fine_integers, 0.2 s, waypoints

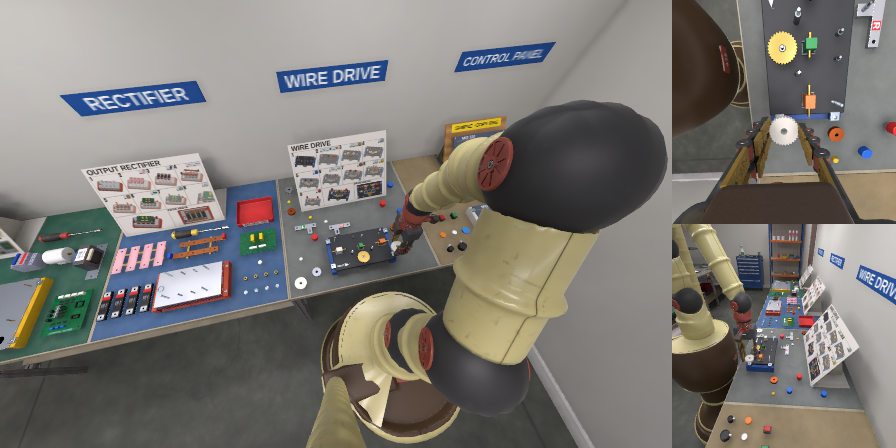R 340 -136 962, 0 -1 -100, 100 -1 0, 43. Base. Camera 40 175 1730, 50 -12 -86, -23 -97 0
34012,-13591,96192,22317,21993,-166,4279,0,0,0

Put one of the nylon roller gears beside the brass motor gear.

35015,-10538,96859,20460,23784,-52,3483,6,-3,0
